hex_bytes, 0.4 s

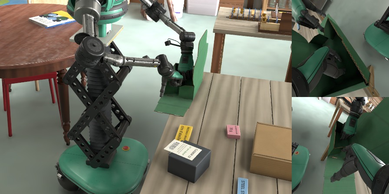R 131 852 1652, -4 99 14, 58 -9 81, 70, tips 15 -12 123, 14 103 125, 6 43 74, -10 40 66, -21 38 60. L 224 888 1828, 20 96 21, 26 -26 93, 14, tips 15 -26 125, 15 -66 125, 7 -44 74, -10 -40 66, -22 -39 59. Base. Camera 1710, 1 48 88, 100 -3 0

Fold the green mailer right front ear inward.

9708BD8468008008003E68008008008058247ED800800800800800800800800800800800800800800800B7F800800800800800800800800800800800800800800800800800800
